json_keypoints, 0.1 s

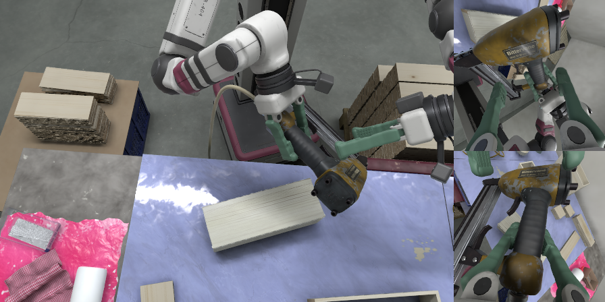R 484 -192 287, 68 17 -71, 48 -84 26, 33. L 521 -112 335, -21 -72 -66, 37 -69 62, 91. Camera 697 -394 885, -37 12 -92, 28 96 1
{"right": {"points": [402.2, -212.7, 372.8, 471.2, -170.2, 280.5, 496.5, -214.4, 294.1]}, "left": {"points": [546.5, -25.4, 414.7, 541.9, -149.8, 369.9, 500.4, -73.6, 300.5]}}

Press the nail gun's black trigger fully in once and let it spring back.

{"right": {"points": [396.1, -211.0, 374.3, 474.6, -181.6, 287.8, 484.1, -198.4, 293.0]}, "left": {"points": [544.3, -30.5, 417.0, 542.4, -153.5, 368.5, 498.3, -76.4, 301.9]}}
